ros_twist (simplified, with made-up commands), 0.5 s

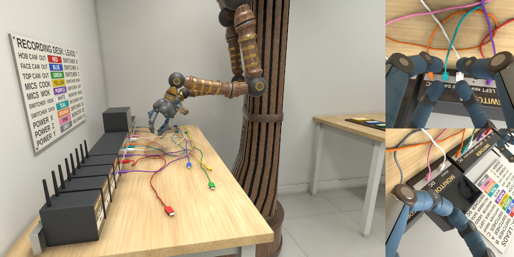R 525 -8 155, 43 82 -38, 27 29 92, 0, tips 0 -8 163, 146 0 158, 0 9 164, -141 0 162. L 499 327 129, 42 0 -91, -79 50 -37, 33, tips 0 26 179, 26 0 179, 0 -26 178, -26 0 179. Base. Camera 222 1488 436, 7 -97 -25, -100 -6 -3

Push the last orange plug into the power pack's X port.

right_twist: {linear: {x: -0.003, y: -0.001, z: 0.000}, angular: {x: 0.02, y: -0.01, z: 0.03}}
right_gripper: {position: 0.000}
right_thumb: {thumb_x: 0.000, thumb_y: 0.005, thumb_z: -0.004}
right_index: {index_x: -0.015, index_y: 0.000, index_z: 0.013}
right_middle: {middle_x: 0.000, middle_y: -0.005, middle_z: -0.003}
right_ring: {ring_x: 0.022, ring_y: 0.000, ring_z: 0.017}
left_twist: {linear: {x: 0.000, y: 0.000, z: 0.000}, angular: {x: 0.00, y: 0.00, z: 0.00}}
left_gripper: {position: 0.033}
left_thumb: {thumb_x: 0.000, thumb_y: 0.000, thumb_z: 0.000}
left_index: {index_x: 0.000, index_y: 0.000, index_z: 0.000}
left_middle: {middle_x: 0.000, middle_y: 0.000, middle_z: 0.000}
left_ring: {ring_x: 0.000, ring_y: 0.000, ring_z: 0.000}
cmd_vel: {linear: {x: 0.000, y: 0.000}, angular: {z: 0.000}}
